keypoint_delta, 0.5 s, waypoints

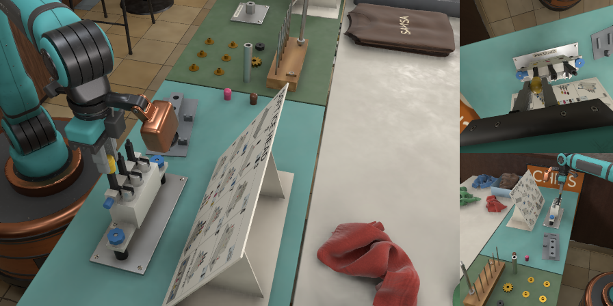R -221 560 546, 0 100 -1, 26 1 97, 22. Camera 1572, 0 70 71, 100 0 0

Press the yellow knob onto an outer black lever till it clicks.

R500510500506500521494500479
